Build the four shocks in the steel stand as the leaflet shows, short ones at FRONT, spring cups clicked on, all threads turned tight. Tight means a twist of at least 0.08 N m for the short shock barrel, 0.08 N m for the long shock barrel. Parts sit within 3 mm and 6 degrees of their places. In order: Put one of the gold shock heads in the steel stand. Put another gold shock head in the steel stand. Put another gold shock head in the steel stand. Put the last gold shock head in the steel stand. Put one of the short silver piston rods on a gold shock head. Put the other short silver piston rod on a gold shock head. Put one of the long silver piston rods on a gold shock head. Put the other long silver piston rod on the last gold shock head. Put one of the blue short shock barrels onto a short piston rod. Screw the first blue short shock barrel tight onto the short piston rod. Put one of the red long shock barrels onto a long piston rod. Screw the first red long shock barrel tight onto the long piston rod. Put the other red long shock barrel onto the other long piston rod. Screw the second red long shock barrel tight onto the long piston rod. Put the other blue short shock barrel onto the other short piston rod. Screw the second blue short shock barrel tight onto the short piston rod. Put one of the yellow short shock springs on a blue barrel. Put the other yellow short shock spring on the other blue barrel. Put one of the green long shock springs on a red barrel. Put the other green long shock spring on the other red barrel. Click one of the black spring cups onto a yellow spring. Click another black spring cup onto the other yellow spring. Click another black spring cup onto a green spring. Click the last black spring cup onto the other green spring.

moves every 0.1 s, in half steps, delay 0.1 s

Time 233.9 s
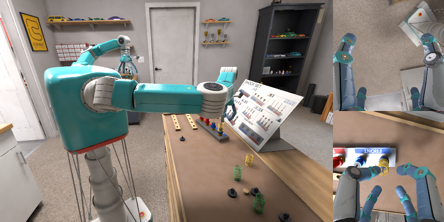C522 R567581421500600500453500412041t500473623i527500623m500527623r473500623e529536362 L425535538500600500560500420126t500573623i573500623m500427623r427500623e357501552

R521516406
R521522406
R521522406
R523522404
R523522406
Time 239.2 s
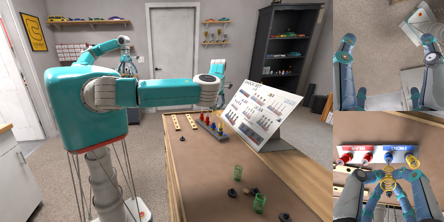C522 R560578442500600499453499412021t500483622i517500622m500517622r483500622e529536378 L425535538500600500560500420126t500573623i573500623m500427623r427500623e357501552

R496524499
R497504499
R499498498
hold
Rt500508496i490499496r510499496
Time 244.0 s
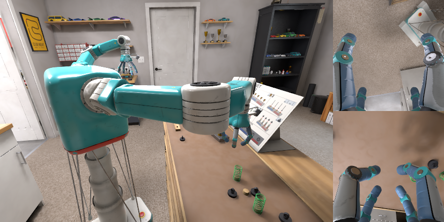C522 R560584373500600500453500411042t500473623i528500623m500528623r473500623e514526321 L425535538500600500560500420126t500573623i573500623m500427623r427500623e357501552

R498508393
R498508393
R498506393
R497506398
R498508399
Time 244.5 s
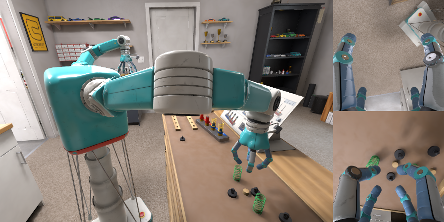C522 R560586345500600500454500411042t500473623i528500623m500528623r473500623e501513310 L425535538500600500560500420126t500573623i573500623m500427623r427500623e357501552

R499508408
R499512433
R499518458
R498512482
R498502494
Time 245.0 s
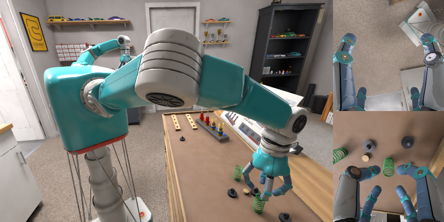C522 R560591327500600500454500411042t500473623i528500623m500528623r473500623e497507309 L425535538500600500560500420126t500573623i573500623m500427623r427500623e357501552

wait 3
R500498500
hold
R501500502
hold
hold
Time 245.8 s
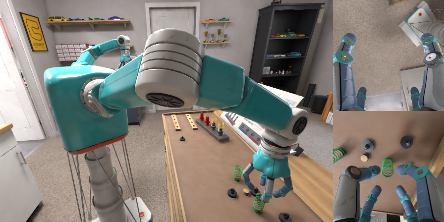C522 R560591327500600500454500411042t500473623i528500623m500528623r473500623e497507309 L425535538500600500560500420126t500573623i573500623m500427623r427500623e357501552

hold
R498518501
R499538503
R498542501
R500534500
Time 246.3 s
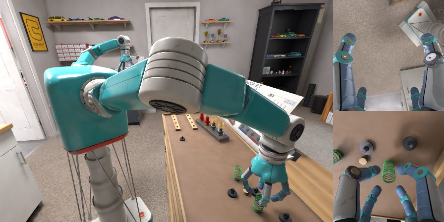C522 R560596327500600500453500411042t500473623i528500623m500528623r473500623e498510309 L425535538500600500560500420126t500573623i573500623m500427623r427500623e357501552

R498518501
hold
R497498499
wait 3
Rt500508500i492500500m500494500r508500500
Rt500510500i490500500r510500500
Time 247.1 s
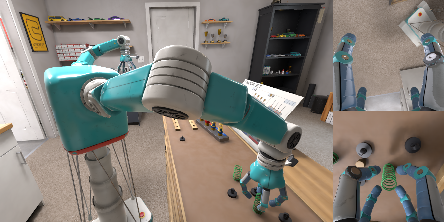C522 R560600327500600500453500411042t500473623i528500623m500528623r473500623e499512309 L425535538500600500560500420126t500573623i573500623m500427623r427500623e357501552

Rt500505500i495500500m500494500r505500500
Rt500504500i495500500m500494500r505500500
Rt500502500i496500499m500496499r503500499
Rt500507497i490500496m500491496r510500496
Rt500502499i496500498m500495498r504500498
